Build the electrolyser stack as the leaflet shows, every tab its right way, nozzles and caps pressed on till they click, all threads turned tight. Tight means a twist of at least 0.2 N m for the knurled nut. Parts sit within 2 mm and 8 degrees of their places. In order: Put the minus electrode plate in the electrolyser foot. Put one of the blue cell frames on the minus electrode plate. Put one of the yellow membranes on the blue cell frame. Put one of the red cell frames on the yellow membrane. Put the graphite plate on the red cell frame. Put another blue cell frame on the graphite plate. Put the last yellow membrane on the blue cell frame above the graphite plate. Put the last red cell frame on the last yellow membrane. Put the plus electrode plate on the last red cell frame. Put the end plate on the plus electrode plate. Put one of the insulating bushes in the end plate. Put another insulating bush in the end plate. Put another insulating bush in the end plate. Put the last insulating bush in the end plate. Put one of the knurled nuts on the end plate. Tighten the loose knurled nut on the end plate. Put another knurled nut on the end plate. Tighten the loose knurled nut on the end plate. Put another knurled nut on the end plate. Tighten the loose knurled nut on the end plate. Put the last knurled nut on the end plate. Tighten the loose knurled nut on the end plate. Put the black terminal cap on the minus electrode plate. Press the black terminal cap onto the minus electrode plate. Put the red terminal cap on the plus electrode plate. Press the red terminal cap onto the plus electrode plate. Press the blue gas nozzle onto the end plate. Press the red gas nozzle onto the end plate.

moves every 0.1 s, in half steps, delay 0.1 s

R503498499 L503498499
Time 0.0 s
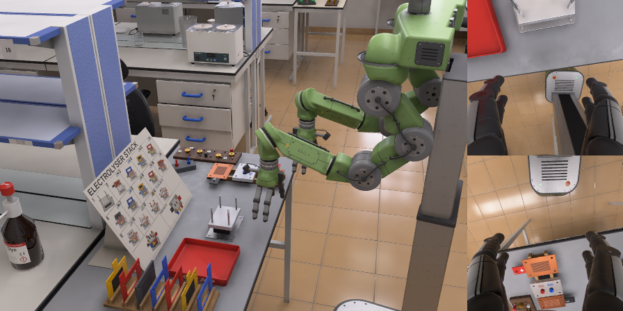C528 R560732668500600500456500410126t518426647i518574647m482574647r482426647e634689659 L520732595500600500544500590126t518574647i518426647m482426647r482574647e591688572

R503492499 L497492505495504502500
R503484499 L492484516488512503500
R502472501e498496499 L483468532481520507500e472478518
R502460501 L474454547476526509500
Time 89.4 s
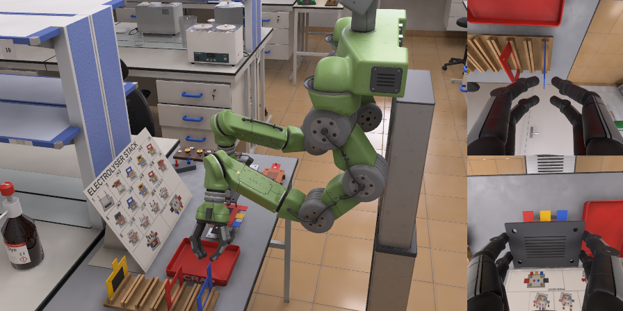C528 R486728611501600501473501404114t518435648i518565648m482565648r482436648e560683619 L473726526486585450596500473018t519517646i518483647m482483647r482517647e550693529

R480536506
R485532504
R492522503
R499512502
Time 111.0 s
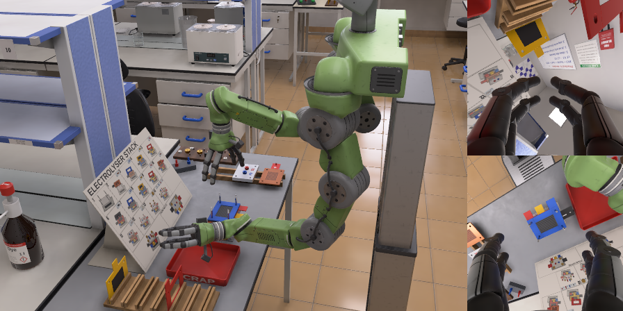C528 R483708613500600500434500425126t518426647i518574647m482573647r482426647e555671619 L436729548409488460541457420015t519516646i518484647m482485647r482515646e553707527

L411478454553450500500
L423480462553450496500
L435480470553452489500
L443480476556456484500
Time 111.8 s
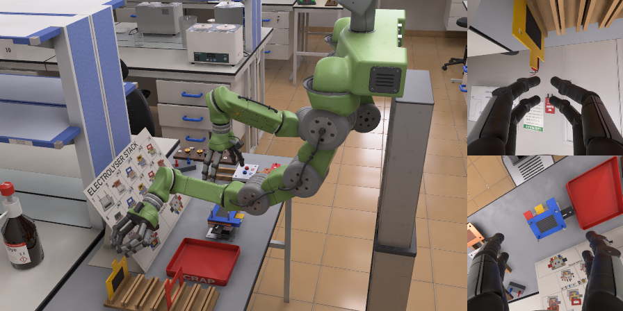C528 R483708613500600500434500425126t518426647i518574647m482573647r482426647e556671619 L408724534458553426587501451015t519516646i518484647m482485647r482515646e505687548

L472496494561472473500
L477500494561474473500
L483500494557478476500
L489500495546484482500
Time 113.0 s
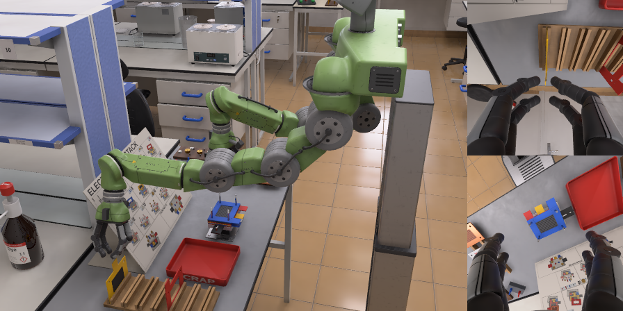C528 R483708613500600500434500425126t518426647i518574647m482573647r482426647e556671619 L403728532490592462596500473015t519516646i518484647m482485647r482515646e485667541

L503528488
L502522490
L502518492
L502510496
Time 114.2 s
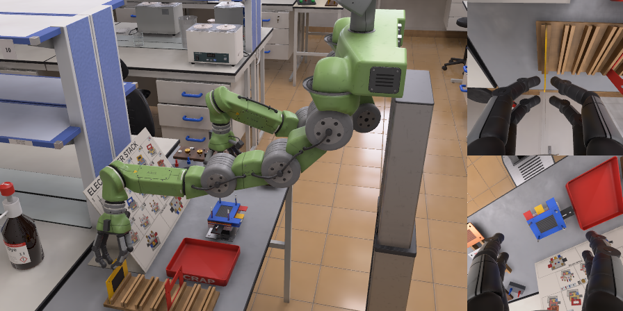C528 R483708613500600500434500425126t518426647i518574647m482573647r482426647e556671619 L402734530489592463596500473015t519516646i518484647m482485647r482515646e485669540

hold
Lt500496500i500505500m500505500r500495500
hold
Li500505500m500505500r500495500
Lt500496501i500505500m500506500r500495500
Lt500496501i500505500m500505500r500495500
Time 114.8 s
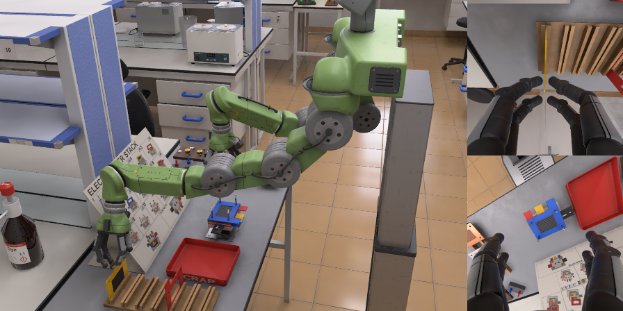C528 R483708613500600500434500425126t518426647i518574647m482573647r482426647e556671619 L402734530489592462596500473007t519512646i518489647m482489647r482511647e485669540

Lt500496500i500505500m500506500r500495500
Lt500494500i500505500r500496500
Lt500491496i500513494m500513494r500487494
Lt500482490i500525484m500525484r500475485
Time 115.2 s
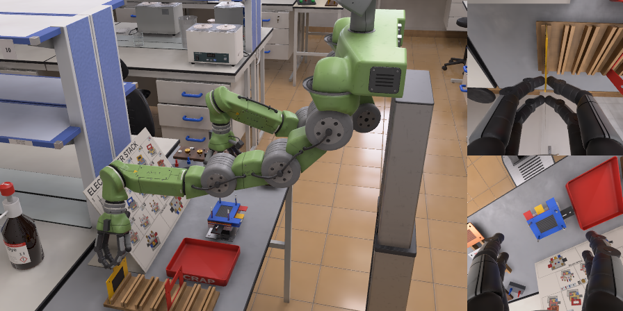C528 R483708613500600500434500425126t518426647i518574647m482573647r482426647e556671619 L402734530489592463596500473000t519508648i518492648m482494648r482507647e485669540

Lt500477485i500535476m500533476r500467477
Li500533477
Lt499477486i500533478m500533478r500467478
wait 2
L504482500
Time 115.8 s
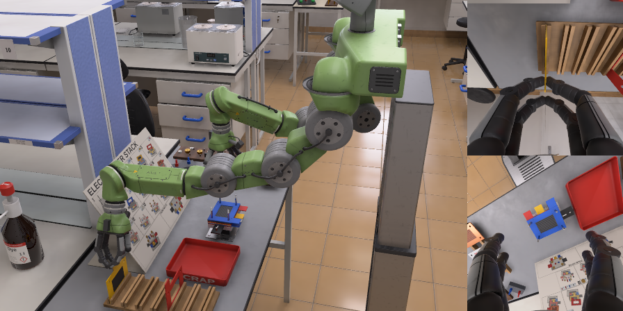C528 R483708613500600500434500425126t518426647i518574647m482573647r482426647e556671619 L402734530489592462596500473000t518506646i518494646m482496646r482505646e485669540

L504468500
L504462502
L504460502
L507452503497506503500
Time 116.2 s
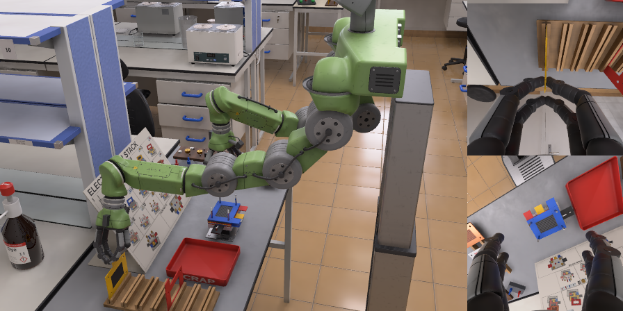C528 R483708613500600500434500425126t518426647i518574647m482573647r482426647e556671619 L402729530489592463596500472000t518506646i518494646m482496646r482505646e486668540

L515450509489514506500
L530462521477528511500
L543472531469542519500
L557482539466550522500
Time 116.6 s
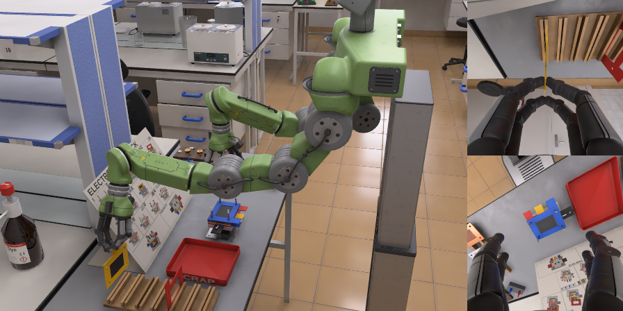C528 R483708613500600500434500425126t518426647i518574647m482573647r482426647e556671619 L405720532480588457592502462000t518506646i518494646m482496646r482505646e492673542

L568484544465554523500
L575490548467558524500
L581496549469558525500
L587500551467558524500
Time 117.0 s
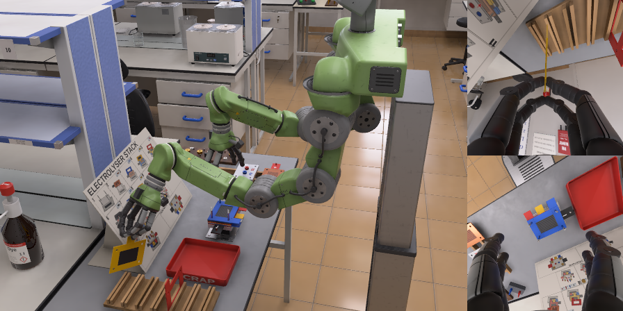C528 R483708613500600500434500425126t518426647i518574647m482573647r482426647e556671619 L417716541448571453570503429000t518506646i518494646m482496646r482505646e518691542

L589502555467560524500t500478487i499534477
L591506555464558521500
L595508557461556522500
L596510560458554520500
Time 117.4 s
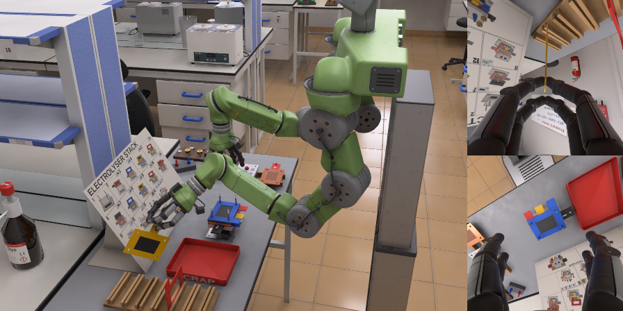C528 R483708613500600500434500425126t518426647i518574647m482573647r482426647e556671619 L437715555418548469530489405000t518506646i518494646m482496646r482505646e552702528

L595514562453552520500
L593516561451550519500
L594518559451550521500
L592520558450548523500
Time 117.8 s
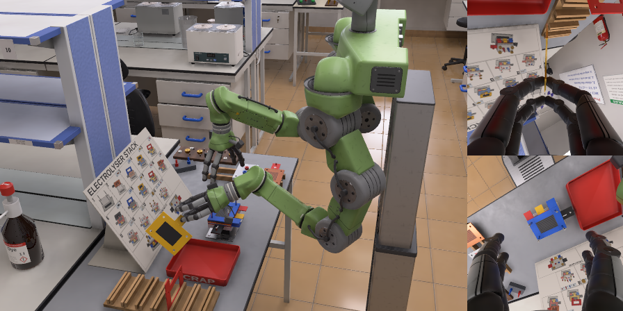C528 R483708613500600500434500425126t518426647i518574647m482573647r482426647e555671619 L456717568405528489498459409000t518506646i518494646m482496646r482505646e565702512

L593522556450546523500
L594522554449546525500
L592522554450546527500
L590524553451544530500
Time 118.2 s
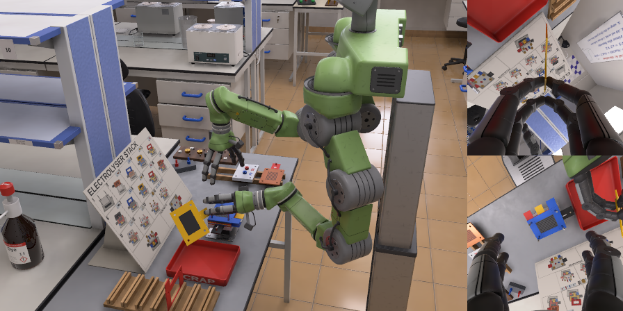C528 R483708613500600500434500425126t518426647i518574647m482573647r482426647e555671619 L476721580402512514481428434000t518506646i518494646m482496646r482505646e563700499

L590526553453544531500
L589528555452544533500
L587530556453544535500
L579532558454542532500
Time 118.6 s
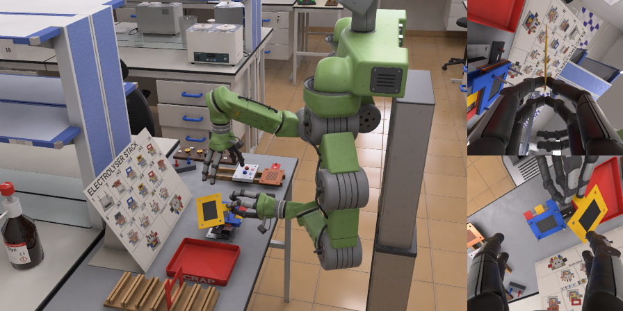C528 R483708613500600500434500425126t518426647i518574647m482573647r482426647e555671619 L492725590407502538484408464000t518506646i518494646m482496646r482505646e556699494

L569534561458538529500i499534477
L551528552466528522500i499534477
L533522537476518513500i499534477
L517512521489510506500i499534477
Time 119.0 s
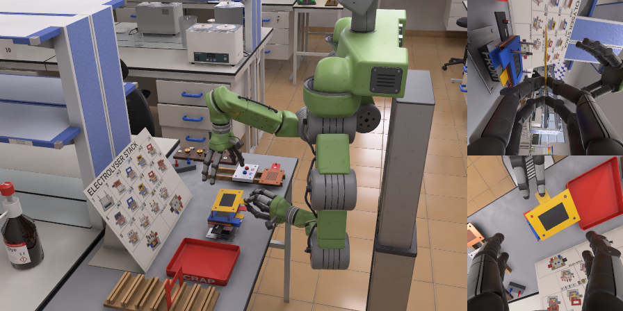C528 R483708613500600500434500425126t518426647i518574647m482573647r482426647e555671619 L506731603420498560498400495000t518506646i518494646m482496646r482505646e551700496

Li499534477
Li498534477
L503500499i498534477
L502500501i498534477
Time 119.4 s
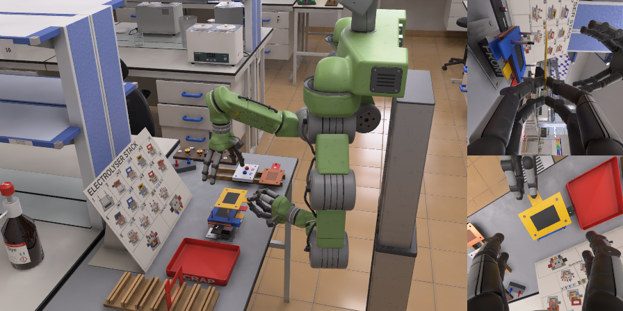C528 R483708613500600500434500425126t518426647i518574647m482573647r482426647e555671619 L508733605422499563501400500000t518506646i518494646m482496646r482505646e551700497

L492504507498500499500i498534477
L480506515499500497500i498534477
L471508520i498534477
L471510520501500498500i498534477
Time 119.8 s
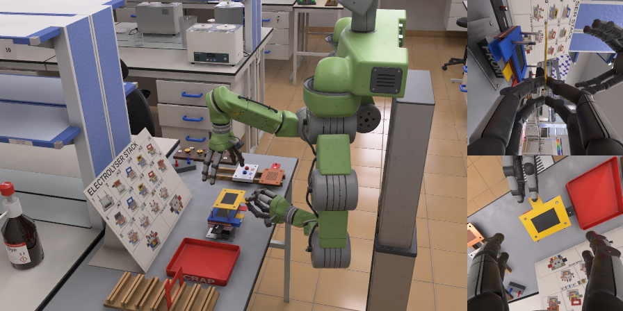C528 R483708613500600500434500425126t518426647i518574647m482573647r482426647e555671619 L505734607422501563500400500000t518506646i518494646m482496646r482505646e553701498

L481514513i498534477
L493516506501500498500t501478487i498534477
L500514500i498534477
L503510499t500478487i498534477
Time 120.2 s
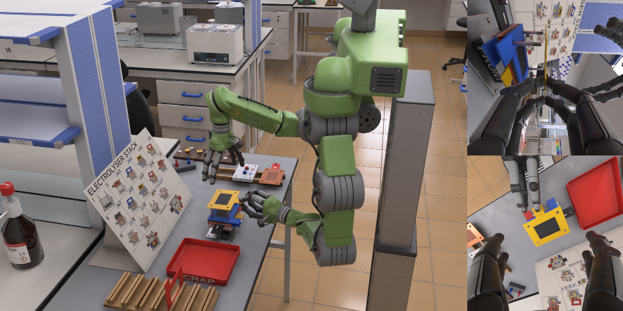C528 R483708613500600500434500425126t518426647i518574647m482573647r482426647e555671619 L501737610422501563498400500000t519506646i518494646m482496646r482505646e556702502

L503508499i498534477
L503508499i498534477
Li498534477
Li498534477
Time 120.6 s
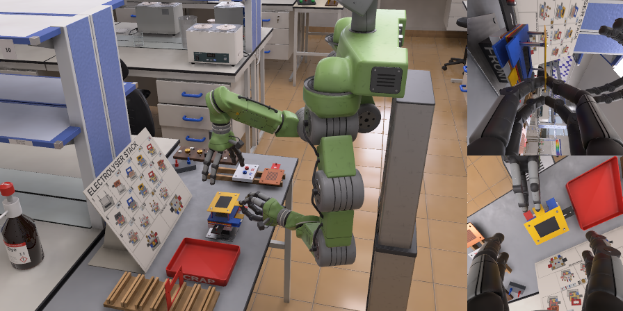C528 R483708613500600500434500425126t518426647i518574647m482573647r482426647e555671619 L501739610422501563498400500000t519506646i518494646m482496646r482505646e556703502

Li498534477
Li498534477
Li498534477
Li498534477
Li498534477
L501500498i498534477
Li498534477
Li498534477
Li498534477
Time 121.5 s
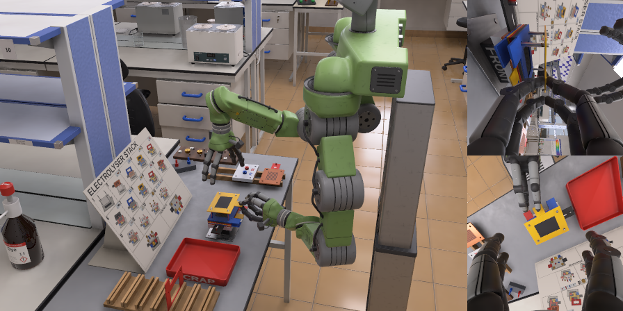C528 R483708613500600500434500425126t518426647i518574647m482573647r482426647e555671619 L501739610422501563498400500000t519506646i518494646m482496646r482505646e556703502

Li498534476
L502502501499498502500i498534476
L502506501498498504500i498534476
L502508501498498504500i498534477
L502508501i498534477
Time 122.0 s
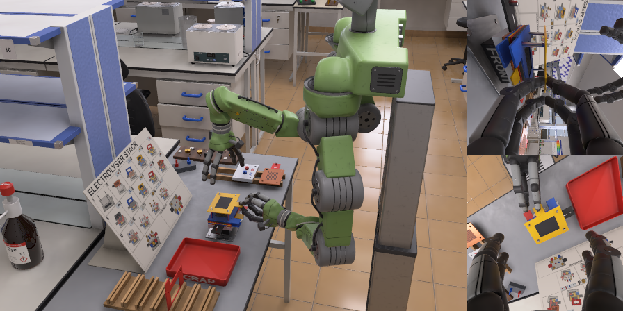C528 R483708613500600500434500425126t518426647i518574647m482573647r482426647e555671619 L501740610422501562500400500000t519506646i518494646m482496646r482505646e556703503

L502506501499500502500i498534477
L503506499i498534477
L503504499i498534477
L503504499i498534477
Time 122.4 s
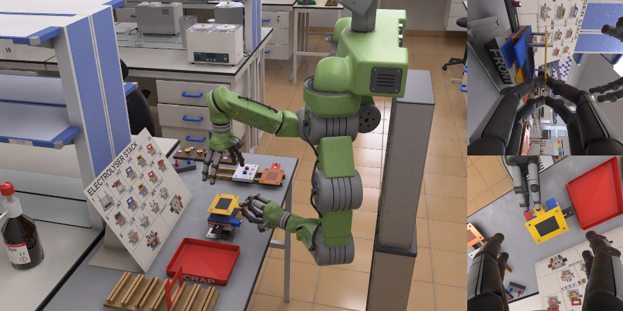C528 R483708613500600500434500425126t518426647i518574647m482573647r482426647e555671619 L501741610422500562501400501000t519506646i518494646m482496646r482505646e556704504

Li498534477
L503502499i498534476
L503502499i498534476
L504502502i498534476
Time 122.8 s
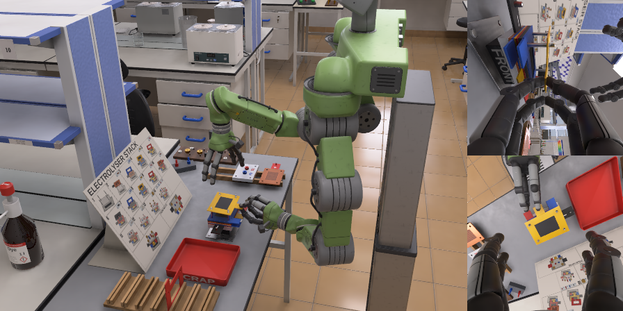C528 R483708613500600500434500425126t518426647i518574647m482573647r482426647e555671619 L501742610422500562501400501000t519506646i518494646m482496646r482505646e555704504

L502504501i498534476
Li498534476
Li498534476
Li498534476
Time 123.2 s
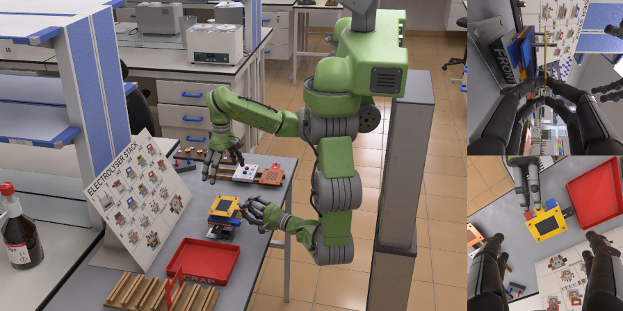C528 R483708613500600500434500425126t518426647i518574647m482573647r482426647e555671619 L501743610422500562501400501000t519506646i518494646m482496646r482505646e555704505

Li498534476
Li498534476
Li498534476
L502504501i498534476
L502510501i498534476
L503514499i498534476
L503514499i498534476
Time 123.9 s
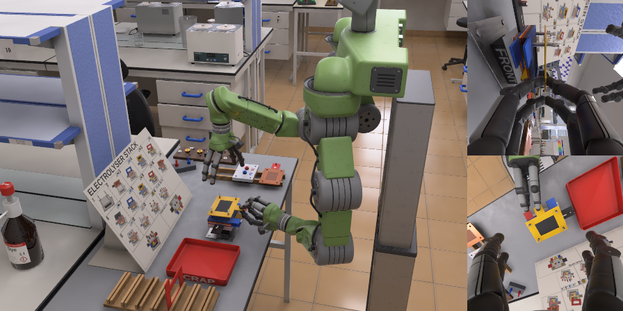C528 R483708613500600500434500425126t518426647i518574647m482573647r482426647e555671619 L501744610422500562500400501000t519506646i518494646m482496646r482505646e555704505

L503510499i498534476
Li498534477
Li498534477
L500502500i498533477
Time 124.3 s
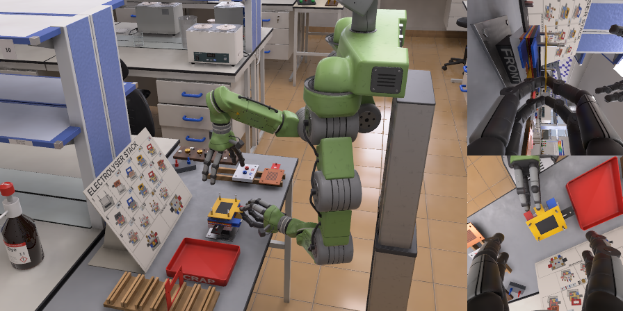C528 R483708613500600500434500425126t518426647i518574647m482573647r482426647e555671619 L501746610422500562501400501000t519507646i518495646m482496646r482505646e555705506

Li498533477
Lt500488494i499518490m500518490r500482490
Lt500499500i500501500m500501500r500499500
Lt500501500i500499500m500499500r500501500
Lt500501500i500498500m500499500r500501500
Lt500501499i500497499m500499499r500501499
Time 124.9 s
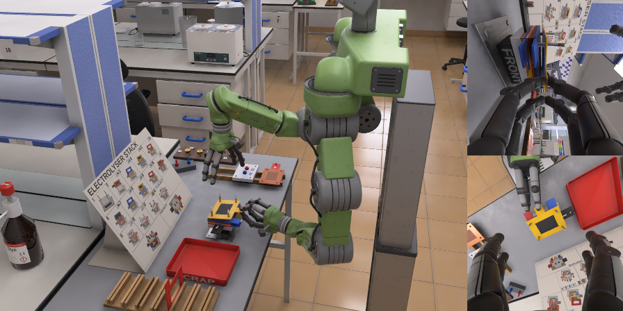C528 R483708613500600500434500425126t518426647i518574647m482573647r482426647e555671619 L501746610422500562501400501000t519510647i518494646m482493647r482507647e555705506

Lt500501499i500496500m500498499r500502499
Lt500506499i500490501m500492500r500507500
Lt500507499i500488501
Lt500505500i500486502r500506501
Lt500501500i500485502
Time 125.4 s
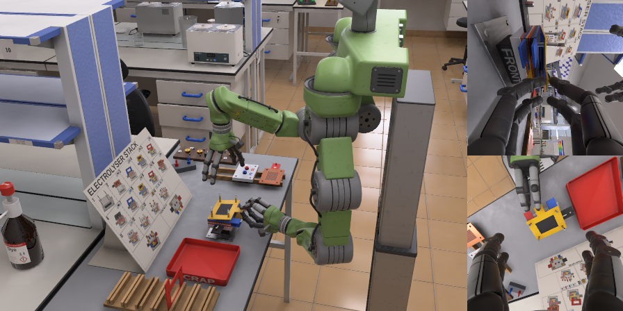C528 R483708613500600500434500425126t518426647i518574647m482573647r482426647e555671619 L501746610422500562501400501006t519515646i518493644m482488646r482512646e555705506

Li500485503
L501504498i500484504m500499500
L507504494i500486504
L511502490i500487504
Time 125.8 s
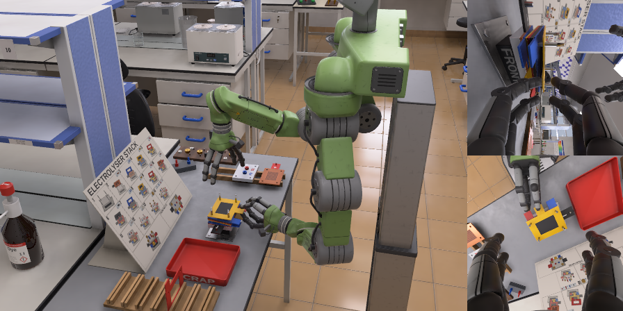C528 R483708613500600500434500425126t518426647i518574647m482573647r482426647e555671619 L501746610422500562501400501014t519516646i518487644m482485647r482515647e555705506

L518500484501500498500i500488504
L527500475502498496500i500492503
L524496463510494487500i500494502
L510486454524488472500i500505499
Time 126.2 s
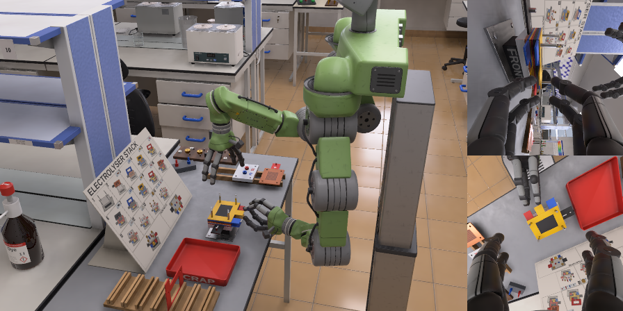C528 R483708613500600500434500425126t518426647i518574647m482573647r482426647e555671619 L505746606421501562499400501025t519516646i518475648m482485647r482515647e553704503

L493480444536480461500i500509498
L479476440541470459500i500509498
L468474437542462462500
L459472437542456467500
